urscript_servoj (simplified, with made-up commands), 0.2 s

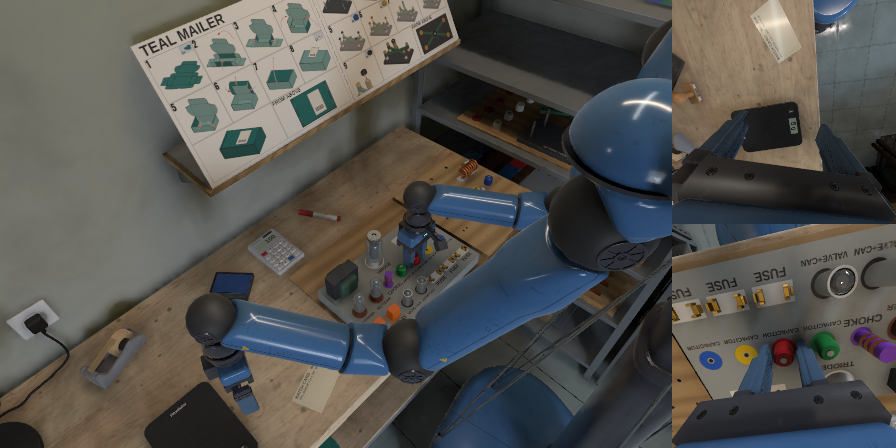R joints -23 6 87 0 -94 33, 444 -58 883, 0 0 -100, 17 99 0, 35. L joints 34 27 86 0 -114 26, 502 495 1045, -1 0 -100, -86 50 0, 94. Torso joints 816. Base. Camera 85 670 1880, 44 -52 -73, -80 -59 -7
right: servoj([-0.4098, 0.1104, 1.5241, 0.0007, -1.6344, 0.5782])
right: rq_move(160)
left: servoj([0.5850, 0.4792, 1.5062, -0.0024, -1.9888, 0.4579])
left: rq_move(0)
set_torso([0.816])
set_base([0.000, 0.000, 0.0000])

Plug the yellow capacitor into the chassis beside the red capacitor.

right: servoj([-0.4077, 0.1098, 1.5277, 0.0010, -1.6368, 0.5762])
left: servoj([0.5846, 0.4792, 1.5053, -0.0026, -1.9880, 0.4583])
